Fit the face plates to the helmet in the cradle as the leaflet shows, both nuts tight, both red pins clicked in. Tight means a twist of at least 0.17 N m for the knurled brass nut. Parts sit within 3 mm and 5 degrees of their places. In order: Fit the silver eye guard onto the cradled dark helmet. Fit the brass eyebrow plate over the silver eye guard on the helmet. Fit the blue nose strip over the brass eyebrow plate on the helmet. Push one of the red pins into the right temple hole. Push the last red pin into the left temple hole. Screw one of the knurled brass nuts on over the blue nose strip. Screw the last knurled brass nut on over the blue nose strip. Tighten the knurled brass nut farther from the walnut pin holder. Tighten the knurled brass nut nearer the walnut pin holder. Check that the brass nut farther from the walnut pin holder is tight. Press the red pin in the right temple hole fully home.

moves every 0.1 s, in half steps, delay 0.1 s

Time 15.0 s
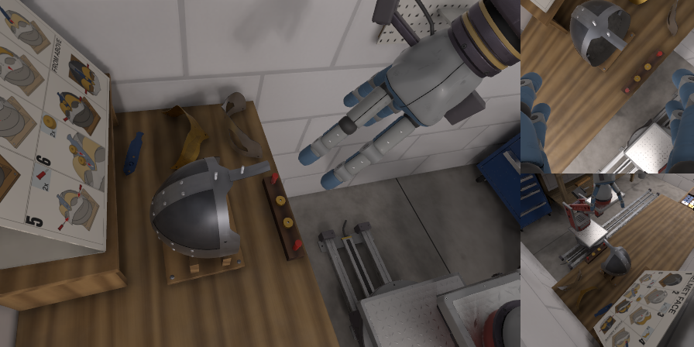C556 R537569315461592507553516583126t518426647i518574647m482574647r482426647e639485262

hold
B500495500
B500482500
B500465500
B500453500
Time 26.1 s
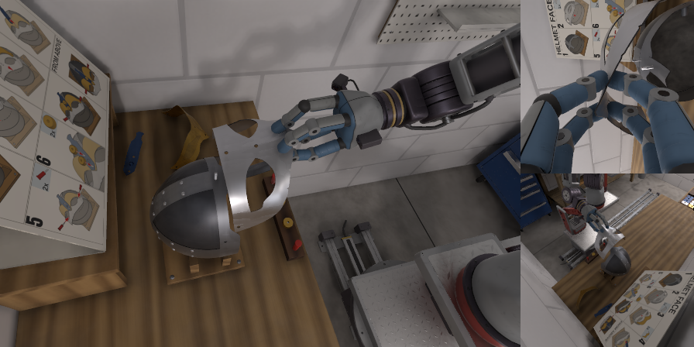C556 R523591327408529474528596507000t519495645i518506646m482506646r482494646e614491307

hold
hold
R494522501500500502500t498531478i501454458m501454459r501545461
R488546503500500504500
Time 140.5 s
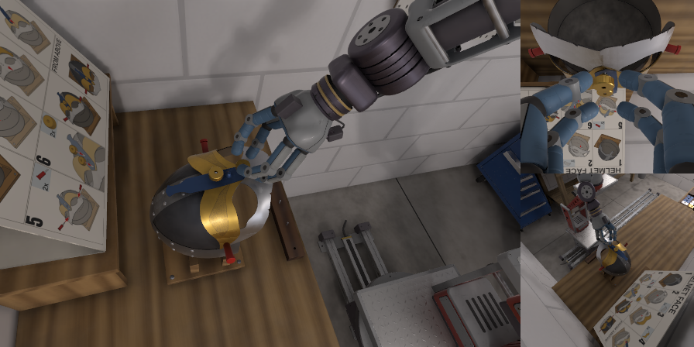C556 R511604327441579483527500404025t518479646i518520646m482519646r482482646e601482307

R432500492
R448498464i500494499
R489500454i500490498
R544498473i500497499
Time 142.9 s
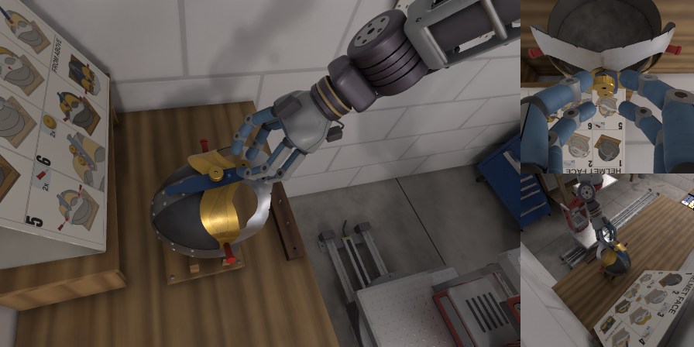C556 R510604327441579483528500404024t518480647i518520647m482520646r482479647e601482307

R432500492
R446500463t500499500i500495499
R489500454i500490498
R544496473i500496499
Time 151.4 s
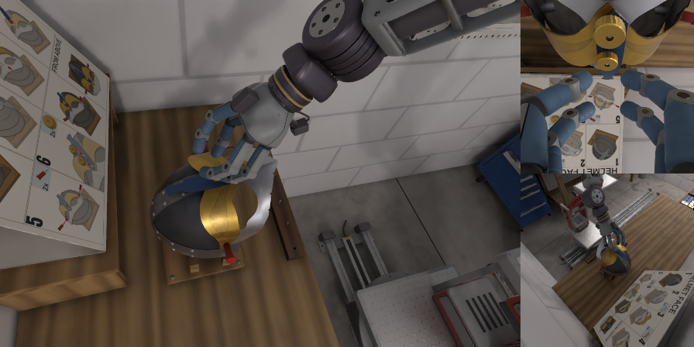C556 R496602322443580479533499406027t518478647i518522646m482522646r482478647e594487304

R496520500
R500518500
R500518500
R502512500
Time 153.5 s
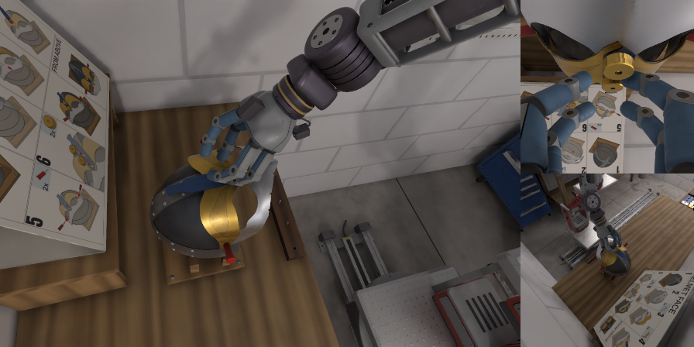C556 R497607325443580478534499406030t519479646i518525647m482522646r482478647e592490307

R450498460
R494502453t500499501i500492499
R545498477i500497499
R567498514i500499500
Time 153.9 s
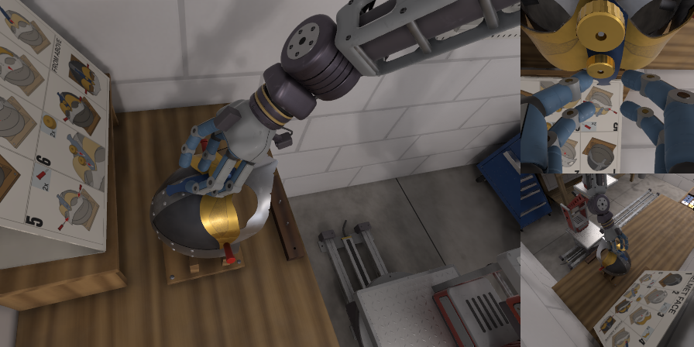C556 R494606318443579479534500406030t518475648i518522647m482522646r482478647e591489303

R547502542t500503499
R507500545t500507498i500501500
R453502521t500502499
R433500488
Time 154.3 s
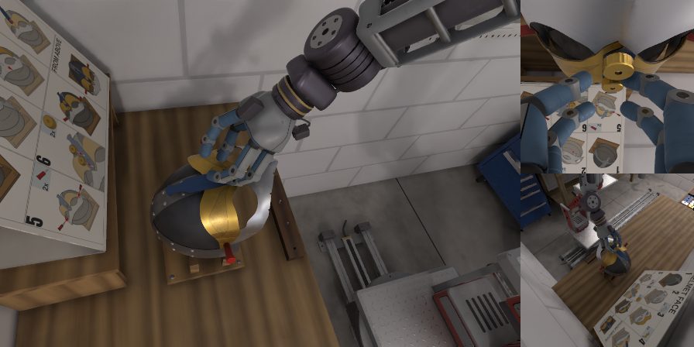C556 R497607325443580478534499406030t518479646i518525647m482522646r482478647e592490307

R450500460t500499500i500497500
R495500455i500492499
R547496477i500497500
R563500510i500499500
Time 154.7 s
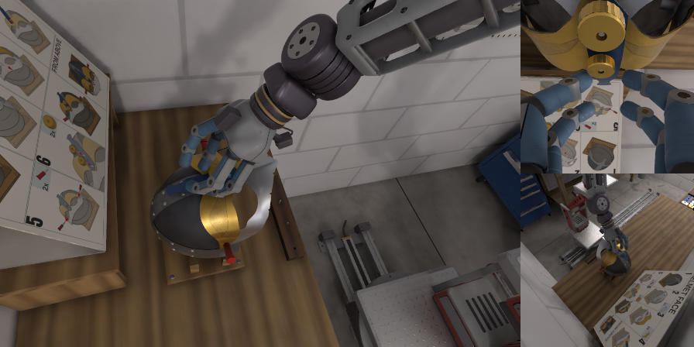C556 R494606318443579479534500406031t518475647i518522647m482522646r482478647e591489304

R534502522
R486500514t501507498
R471502509500500500500t500502500
R487500505
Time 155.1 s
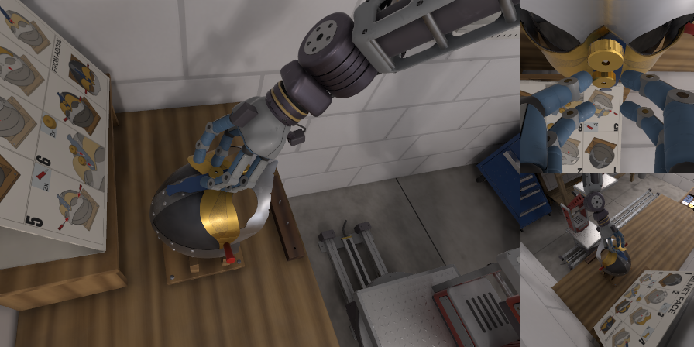C556 R496607321443579479534499406027t519478646i518522647m482522646r482478647e592489305

hold
hold
R500500498500482500500t500501500i500499500m500499500r500501500
R498502498500460500500
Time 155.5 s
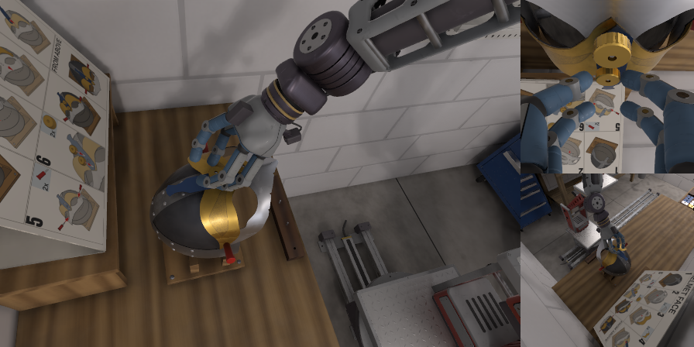C556 R496606321444579476538500408027t518478647i518521647m482522646r482478647e592490306

R498502500500444500500
R500502500500436500500
R502502500498440500500
R500504500498450500500
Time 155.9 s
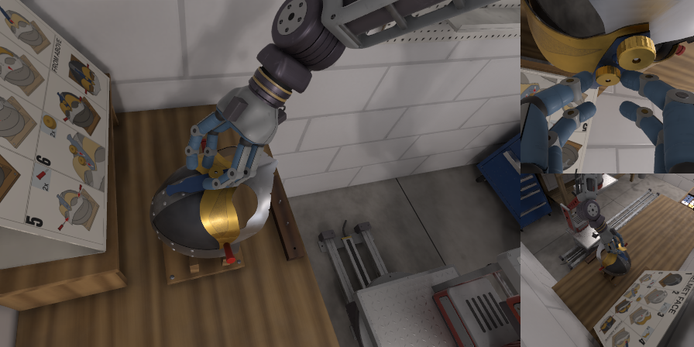C556 R496607320458579455572499431026t518479647i518521647m482521646r482479647e587498313

R500502500500470500500
R500500500
hold
hold
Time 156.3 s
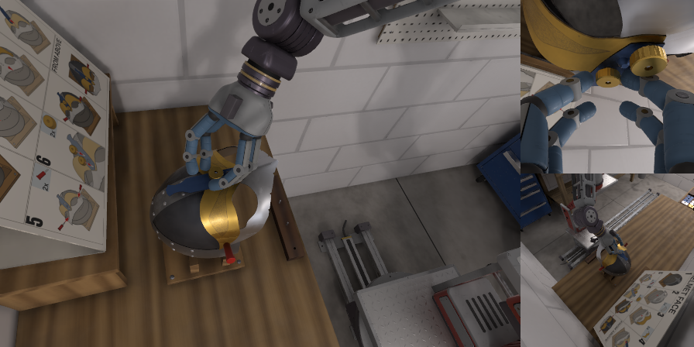C556 R496607320465579450581499441026t518479647i518521647m482521646r482479647e585501314

Rt500502500i500498500r500502500
Rt500505500i500495500m500496501r500505500
Rt500505500i500499500
Rt500505500m500495500r500505500
Rt500500499m500494500r500505500
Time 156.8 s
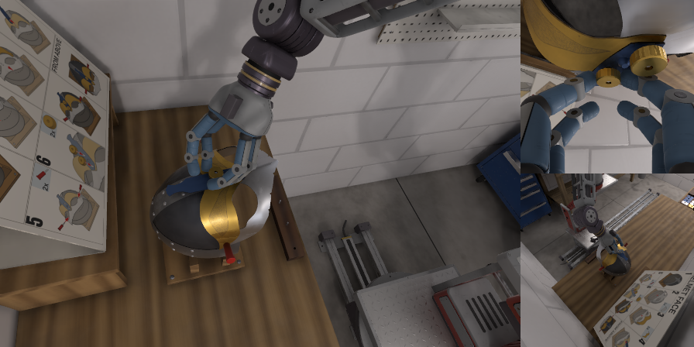C556 R496607320464579450581499441022t518483647i518521647m482517647r482484647e585501314

R500500500t500499499m500494499r500505500
Rm500494500r500505500
Rm500495500r500505500
Rm500495500r500505500
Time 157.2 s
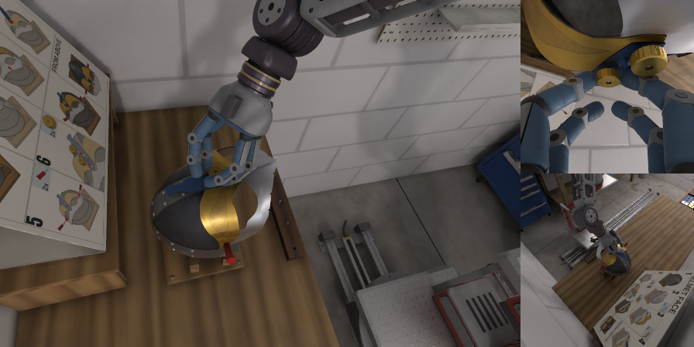C556 R496607320465579450581499441023t518482646i518521647m482510647r482490647e585501314

Rm500495500r500505500
Ri500498499m500499499r500501499
Rt500514495i500477491m500481490r500519490
Rt500527486i500460477m500464474r500536474
Rt500535478i500450464m500456461r500544461
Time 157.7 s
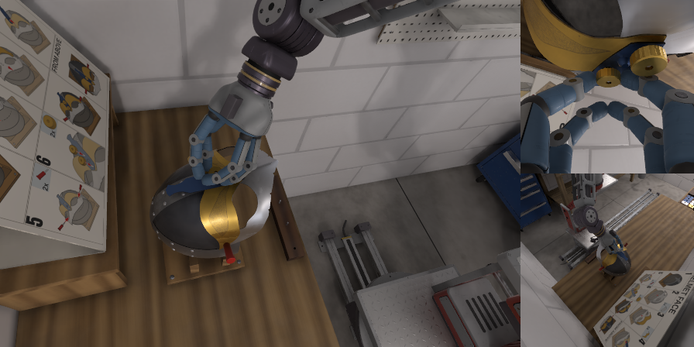C556 R496607320465579450581499441019t518484646i518519646m482506645r482495645e585501314

Ri500451465m500457462
R500498502500502500500m500457462r500543462
R500498502500514500500m500457463
R500498502500526500500i500451465
R500498502500536500500
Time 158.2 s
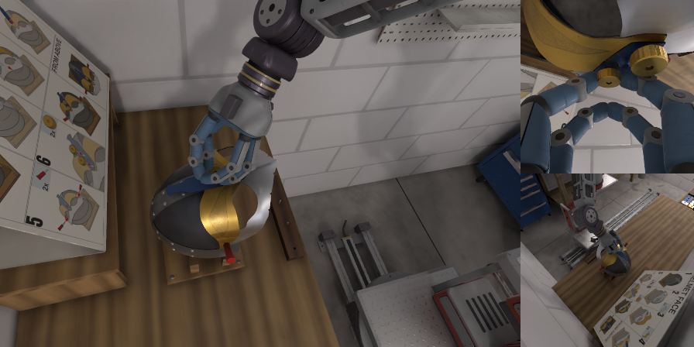C556 R496607320461579452577499436017t518485645i518518646m482505645r482496645e586499313

R500498502500542500500
R502498502500548500500
R500498502502548500500
R502498502502548500500
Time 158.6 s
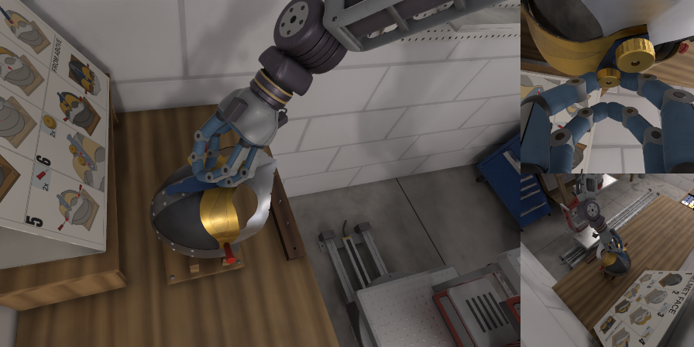C556 R496607321449579466554499416017t518485645i518518646m482505645r482496645e590493309

R500498502500546500500
R500498502500542500500
R500498502500534500500
R500498500500520500500
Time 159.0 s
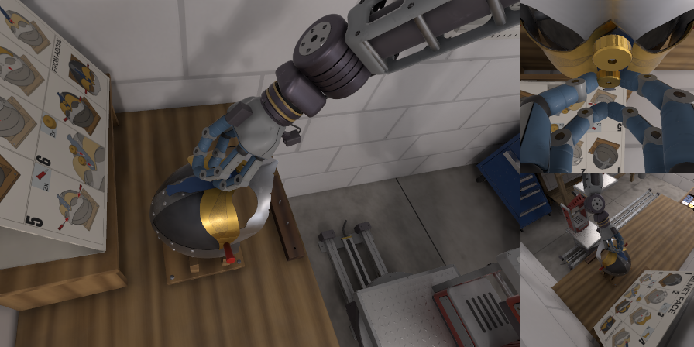C556 R495607322441579483526499404017t517485645i518518645m482505645r482496645e592489304

hold
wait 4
R500496500
hold
hold
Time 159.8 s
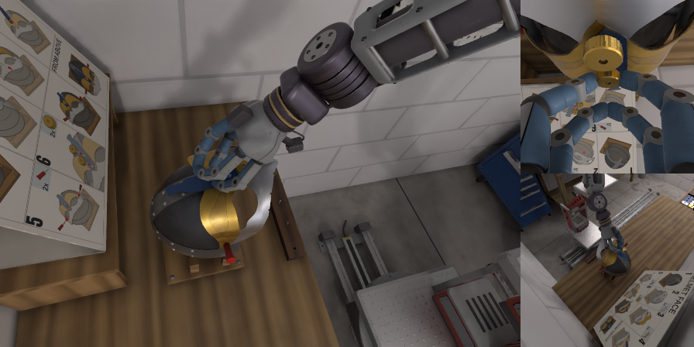C556 R495607322440579486522499402017t517485645i518518645m482505645r482496645e592488304

R502496502500514500500
R502496502500524498500i499452467
R500498502502530498500
R500498500502528500500
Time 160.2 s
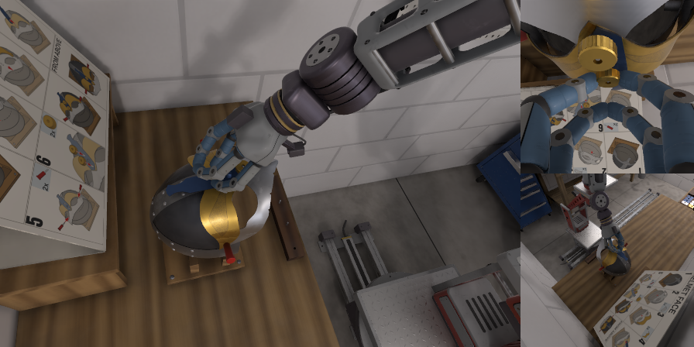C556 R495607322440579494510499400017t517485645i518518645m482505645r482496645e592487301

R500496500500518500500
R500496500500508500500
Ri499452467
Ri499452467
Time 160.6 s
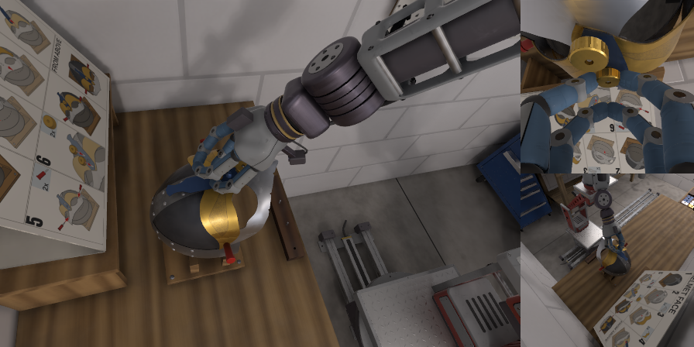C556 R495607322439579499502500400017t518485645i518518645m482505645r482496645e592486300

Rt501527485i499461477m500465474r500535474
R500498500t500510496i499485495m500486493r500514493
Rt500499500i500499500m500499500r500501500
R500500502i500501500m500501500r500499500
hold
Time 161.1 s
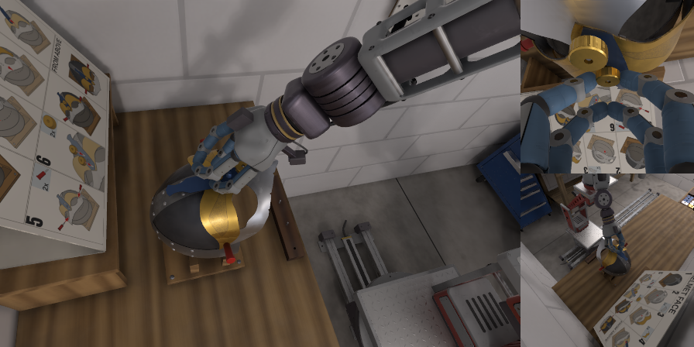C556 R495607322439579499502500400022t518483646i518520646m482507646r482494646e592486300

Rt500500499m500500499r500500499
Rt500497499i500501499m500502499r500498499
Rt500495500i500502500m500503500r500497500
Rt500497500i500502500m500502500r500498500
Rt500500501
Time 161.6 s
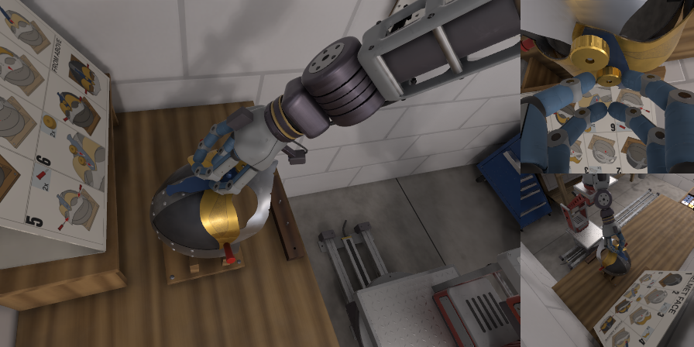C556 R495607323439579499501500400027t518479645i518523646m482509645r482491645e592486300

Rm500503500r500497500
Rm500508501r500492501
Ri500500501m500510501r500490501
Ri500499500m500508501r500492501
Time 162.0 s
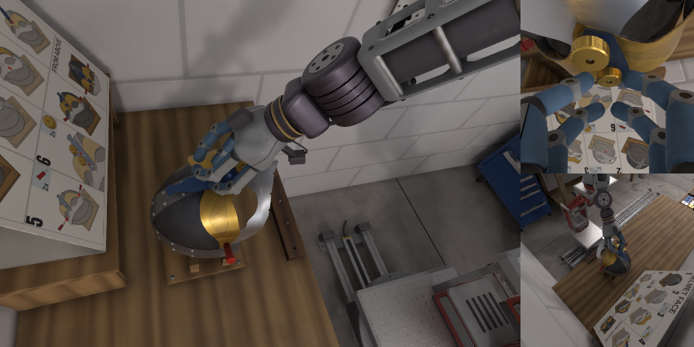C556 R495607323439579499501500400027t518480646i518523646m482514646r482486646e592487300

R500500500500496500500t501499501i500498501r500495501
R500500498500480500500i500498500
R498500498500460500500
R498498498500440500500r500499500
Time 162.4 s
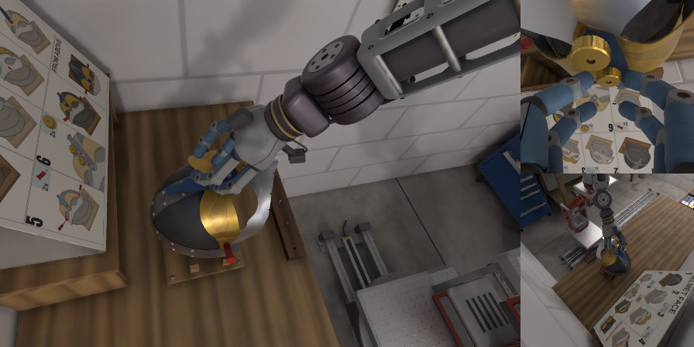C556 R495607322439579493510500401027t519479647i518522647m482520646r482480647e592488302

R500500498500428500500
R502500498500422500500m500501500
R502500498498422500500
R502500500498432500500
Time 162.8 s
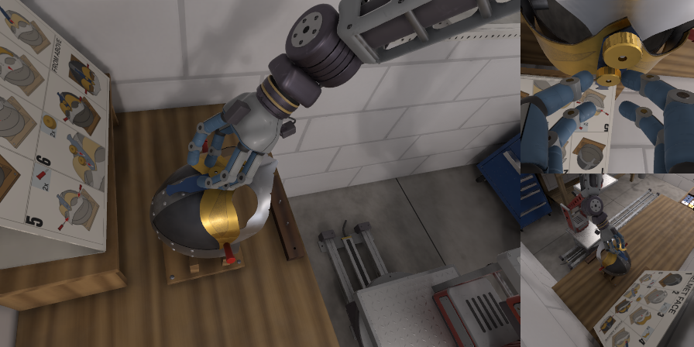C556 R495607321450579465558500418027t519479647i518522647m482521646r482479647e589495311

R500500500500446500500
R500500500500470502500i500499500
R500500500
R502500500500498500500i500498500
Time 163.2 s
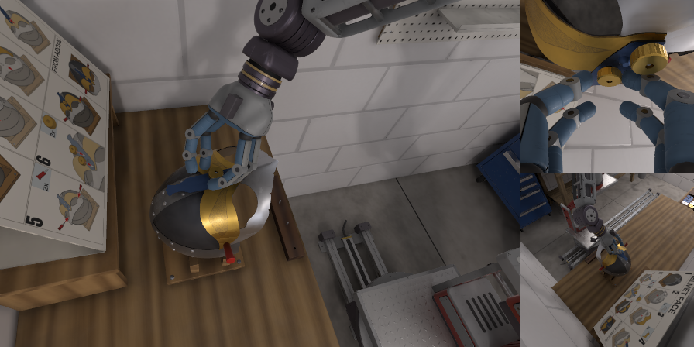C556 R496607320464579450580499441027t519479647i518522647m482521646r482479647e585501314

hold
Ri500498500
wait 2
R498500498i500498499
R496502498
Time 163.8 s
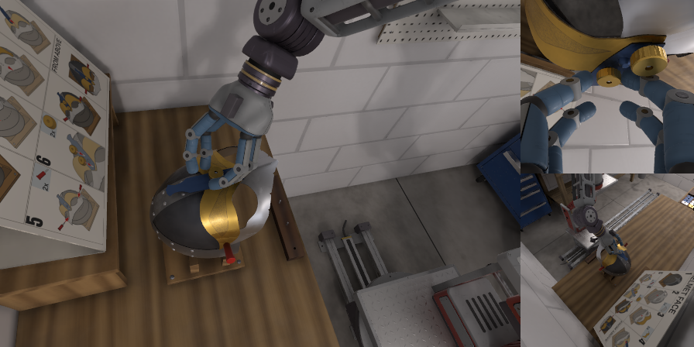C556 R496607320464579450581499441027t519479647i518522647m482521646r482479647e585501314

hold
Ri500498499
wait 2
R502500502t500504500i500499500m500497500r500504500
R502498502t500506500i500500501m500496500r500505500
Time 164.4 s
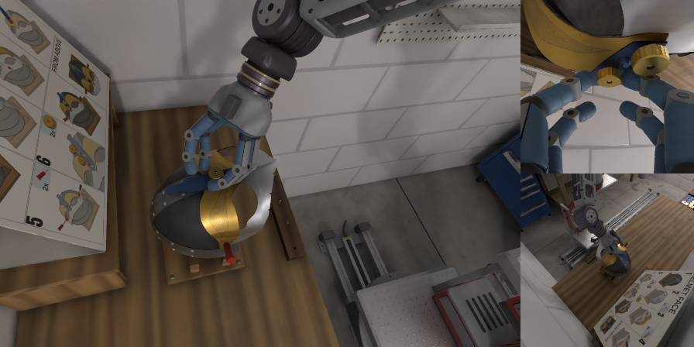C556 R496607320464579450581499441026t519480647i518522646m482521646r482480647e585501314

Rt500506500m500496500r500505500
Rt500506500m500496500r500505500
Rt500500499i500499499m500496500r500505500
Rm500496500r500505500
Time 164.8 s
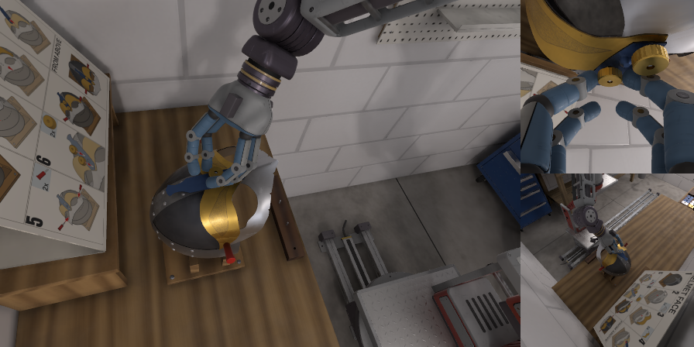C556 R496607320464579450581499441023t519484647i518523647m482516646r482486647e585501314

Rm500496500r500505500
Rm500496500r500505500
Rm500496500r500505500
Rm500496500r500505500
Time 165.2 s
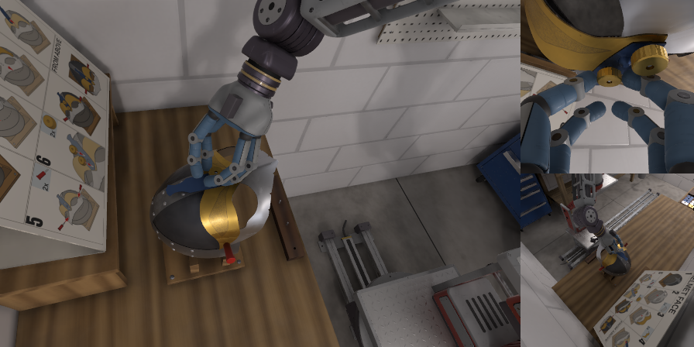C556 R496607320464579450581499441024t519483647i518522647m482511646r482492647e585501314

Rm500496500r500504500
Rm500496500
Rm500495500
Rt500507497i500489496m500490495r500512494
Rt500522490i500469486m500471482r500531480
R500500500500502500500t500533480i500454471m500458464r500544462
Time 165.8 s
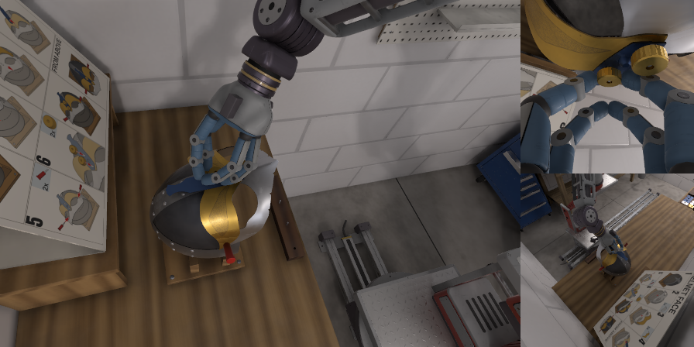C556 R496607320464579450581499441019t519485646i518520646m482506646r482496646e585501314

R500500500500508500500t500535478i500452468m500456461r500546458
R500500500500514500500t500532480i500455471m500458465r500544462
R500500500500520500500t499528484i500458475m500462470r500541467
R500498500498524500500m500461470
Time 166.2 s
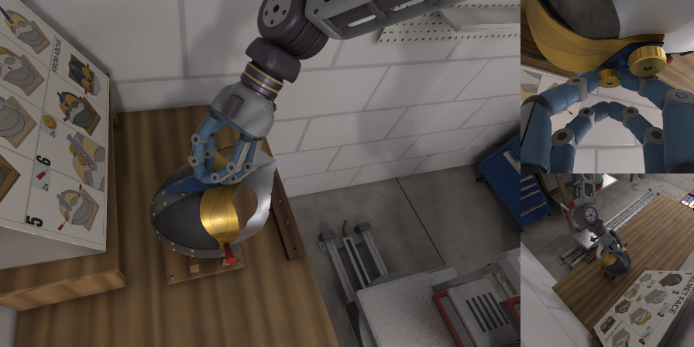C556 R496607321460579453575499434017t519486645i518519645m482505645r482497646e587499313

R498498500500524500500t500532480i500454470m500458464r500544461
R498500498500520500500t501534479i500453468m500456462r500546459
R500498500500514500500
hold
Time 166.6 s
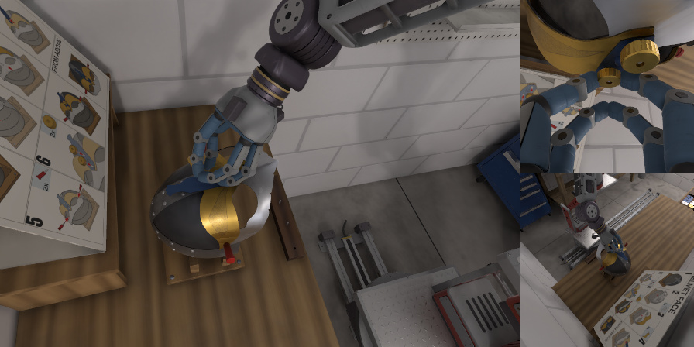C556 R496607321454579459566499424017t518486645i518519645m482505645r482497646e588496312

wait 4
R502498500
hold
hold
R502498502500510498500
R502498502500522498500
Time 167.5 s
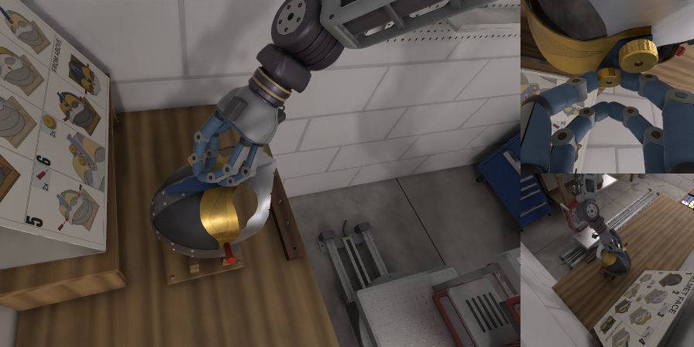C556 R496607321454579459565499424017t518486645i518519645m482505645r482497646e589495311

R502498502500528500500
R502498502500526500500
R502498500500518500500
R502498500
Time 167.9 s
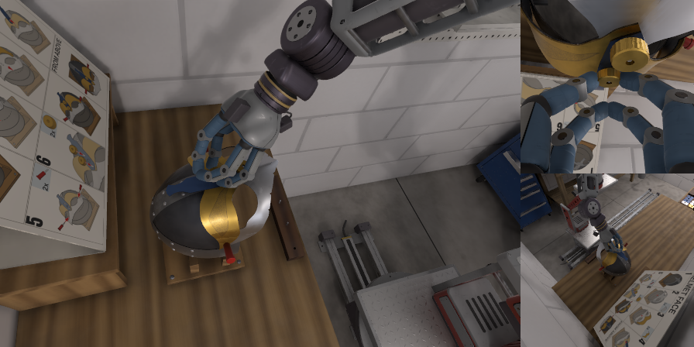C556 R496607321448579468551499414017t518486645i518519645m482505645r482497646e590492309

hold
hold
R502498500500512498500
R502498502500522498500
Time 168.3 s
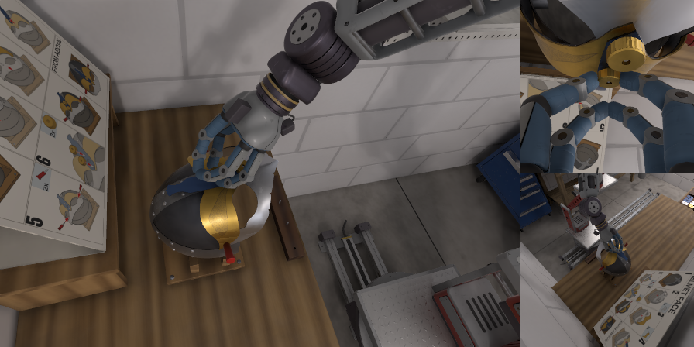C556 R496607321447579469549499413017t518486645i518519645m482505645r482497646e591492308

R502498502500528500500
R502498502500526500500
R502498500500518500500
hold
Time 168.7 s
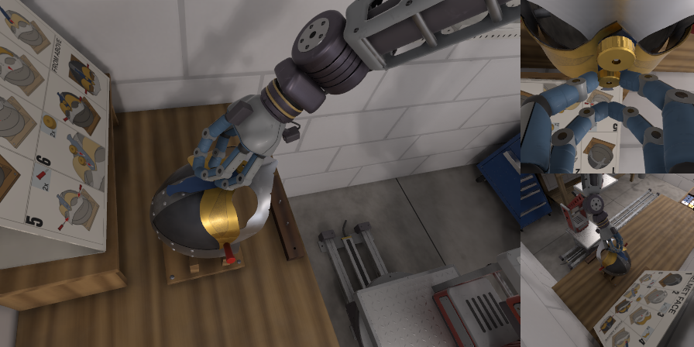C556 R496607322443579479534499406017t518486645i518519645m482505645r482497646e592490306

Rt501535478i499454470
hold
hold
R502498502500512498500
R502498502500522498500
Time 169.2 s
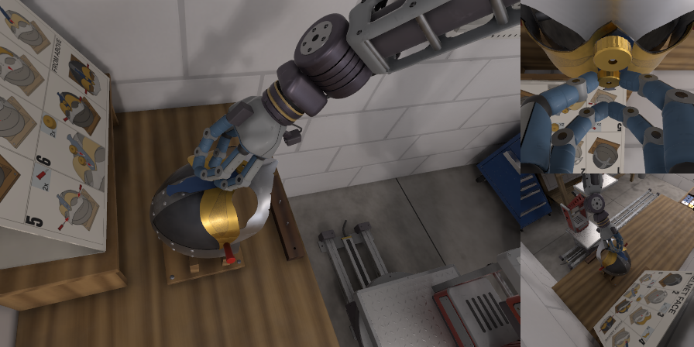C556 R496607322442579480532499405017t518486645i518519645m482505645r482497646e592489305

R502498500500528500500
R502498502500528500500
R502498500500518500500
R502498500
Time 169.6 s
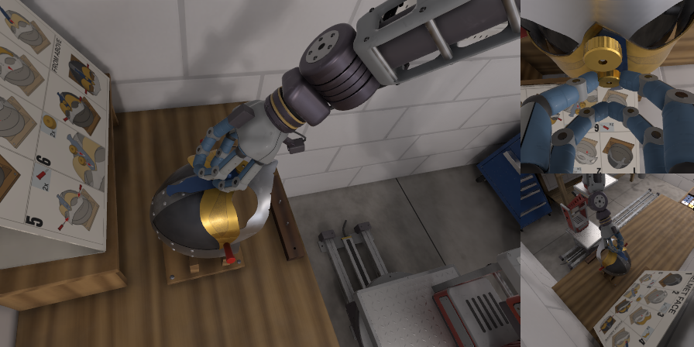C556 R496607322440579490515499401017t518486646i518519645m482505645r482497646e593487302

hold
hold
R502498502t500519491i499474489m500474485r500527483
Rt499500500i500499500m500499500r500501500
Rt500499500i500500501m500501500r500499500
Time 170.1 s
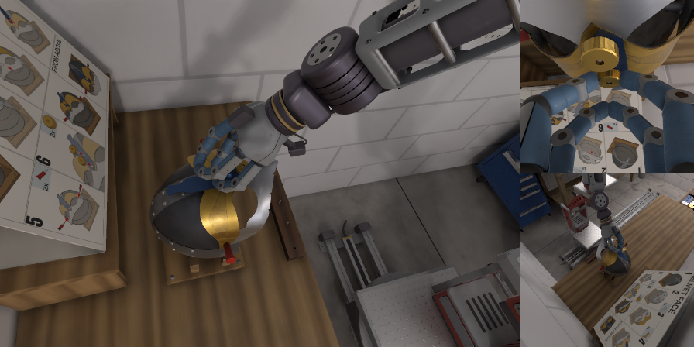C556 R496607322440579491515499401019t517485646i518520645m482506646r482496646e593487302

Ri500499500
Rt501500499i500499499
R500500500500498500500t501499499i500499499m500500499r500500499
R498500500500484500500t500495500i500503500m500504500r500496500
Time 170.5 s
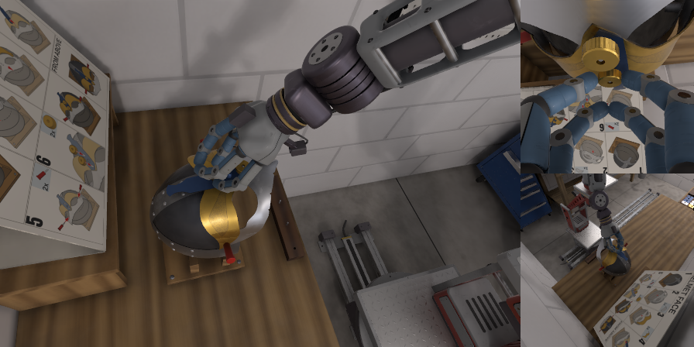C556 R496607322440579491514499401023t518483646i518522645m482508646r482494646e593487302

R498500500500466500500t500494501i500506500m500509500r500492500
R498502498500448500500i500507501m500511501r500489500
R500502498500438500500t500498501i500504501m500509501r500489500
R500500498500432500500t500501500i500500501r500492500
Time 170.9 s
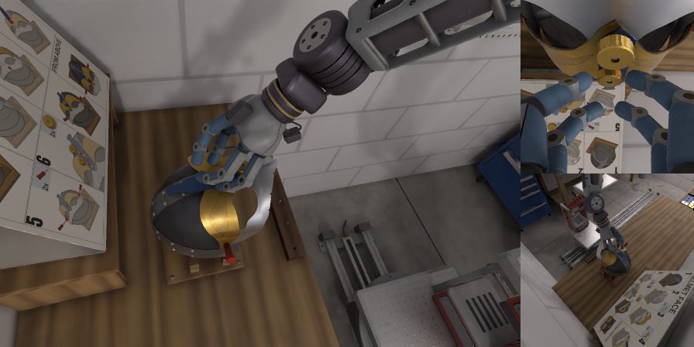C556 R496607322446579472546499411035t518477647i518528646m482518646r482484646e591491308

R502500498500432500500i500498500
R500500498498440500500i500497500
R500500498498454500500i500497500m500501500
R500500498500474500500i500497500
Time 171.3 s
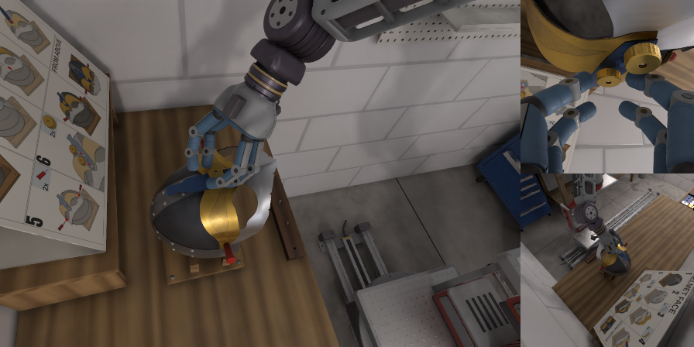C556 R496607321462579451578499437031t518479646i518525647m482520647r482479646e586500314

Ri500497500
Ri500497500
Ri500497500
R500500500
hold
